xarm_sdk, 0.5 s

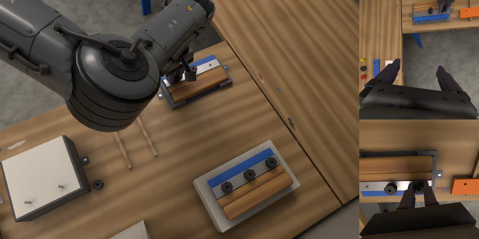R 423 -313 908, 0 0 -100, -99 -16 0, 24. L 529 -16 1107, 13 -40 -91, -96 18 -21, 94. Base. Camera 225 -660 1552, 21 30 -93, 89 -46 5
right.set_servo_cartesian([422.6, -313.3, 907.6, 180.0, 0.0, -80.9])
right.set_gripper_position(221)
left.set_servo_cartesian([529.3, -16.4, 1107.3, -166.9, -20.9, -105.6])
left.set_gripper_position(850)
base.move(0.0, 0.0, 0.0)

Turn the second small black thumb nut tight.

right.set_servo_cartesian([422.6, -313.3, 907.6, 180.0, 0.0, -105.3])
right.set_gripper_position(0)
base.move(0.2, 0.1, 0.0)
